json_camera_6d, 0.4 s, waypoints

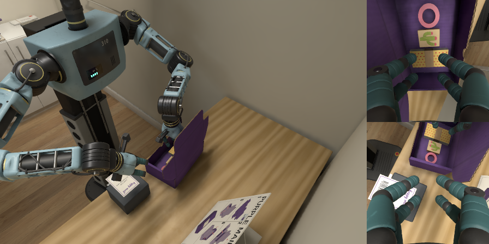R -156 154 792, 31 29 91, 93 10 -34, 24, tips 18 -20 131, 19 20 131, -19 20 131, -19 -20 131. L -33 91 958, 7 67 74, -80 -40 44, 32, tips 19 23 131, 19 -25 131, -19 -25 131, -19 25 131. Base. Camera 865, 0 -71 -70
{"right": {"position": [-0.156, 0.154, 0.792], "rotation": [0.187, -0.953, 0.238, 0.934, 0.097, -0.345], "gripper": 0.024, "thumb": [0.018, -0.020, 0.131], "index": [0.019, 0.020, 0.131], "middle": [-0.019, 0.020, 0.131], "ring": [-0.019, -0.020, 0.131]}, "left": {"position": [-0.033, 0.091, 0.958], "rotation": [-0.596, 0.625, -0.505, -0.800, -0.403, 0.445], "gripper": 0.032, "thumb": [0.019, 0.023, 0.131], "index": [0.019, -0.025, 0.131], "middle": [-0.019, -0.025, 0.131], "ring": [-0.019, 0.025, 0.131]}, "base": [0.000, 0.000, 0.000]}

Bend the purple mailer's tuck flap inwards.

{"right": {"position": [-0.149, 0.151, 0.784], "rotation": [0.304, -0.937, -0.173, 0.772, 0.348, -0.532], "gripper": 0.024, "thumb": [0.018, -0.021, 0.131], "index": [0.019, 0.021, 0.131], "middle": [-0.019, 0.020, 0.131], "ring": [-0.019, -0.020, 0.131]}, "left": {"position": [0.035, -0.035, 0.978], "rotation": [-0.845, 0.016, -0.535, -0.498, -0.391, 0.774], "gripper": 0.023, "thumb": [0.019, 0.021, 0.131], "index": [0.019, -0.021, 0.131], "middle": [-0.019, -0.021, 0.131], "ring": [-0.019, 0.021, 0.131]}, "base": [0.000, 0.000, 0.000]}
